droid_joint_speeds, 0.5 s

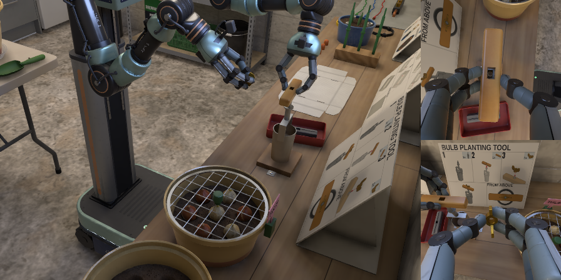R joints 15 4 127 13 -90 86, 584 -213 332, 77 16 -62, 20 -98 0, 7, tips 0 -15 145, 12 9 146, -12 10 146. L joints 58 -19 46 16 -96 24, 655 -52 257, 3 -46 -89, -100 -9 1, 22, tips 0 20 145, 12 -19 147, -12 -18 146. Torso joints 797. Base. Camera 935 -1042 804, -38 71 -59, 87 49 4

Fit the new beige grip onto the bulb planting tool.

[0.00, 0.00, 0.00, 0.00, 0.00, 0.00, 1.00, 0.000, 0.000, 0.000, 0.000, 0.000, 0.000, 0.000, 0.000, 0.000, -0.06, 0.00, -0.05, -0.02, 0.11, -0.04, 0.94, 0.000, 0.000, 0.000, 0.000, 0.000, 0.000, 0.000, 0.000, 0.000, 0.000, 0.000, 0.000, 0.000]
